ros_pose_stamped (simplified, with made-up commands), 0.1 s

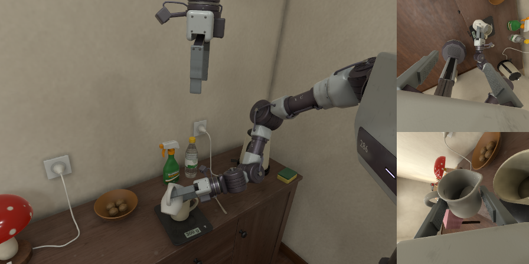R 599 -181 168, 92 23 -30, -9 -63 -77, 72. L 511 -66 620, 0 0 -100, 0 -100 0, 104. Camera 443 465 754, 11 -89 -44, -99 -14 5
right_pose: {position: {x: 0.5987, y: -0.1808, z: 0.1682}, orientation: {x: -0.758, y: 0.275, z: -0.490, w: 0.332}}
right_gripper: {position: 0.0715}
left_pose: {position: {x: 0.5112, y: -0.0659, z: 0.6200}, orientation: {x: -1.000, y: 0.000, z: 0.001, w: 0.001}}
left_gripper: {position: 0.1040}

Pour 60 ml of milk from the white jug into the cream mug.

right_pose: {position: {x: 0.5979, y: -0.1866, z: 0.1667}, orientation: {x: -0.733, y: 0.299, z: -0.481, w: 0.378}}
right_gripper: {position: 0.0564}
left_pose: {position: {x: 0.5109, y: -0.0658, z: 0.6200}, orientation: {x: -1.000, y: 0.000, z: 0.000, w: 0.001}}
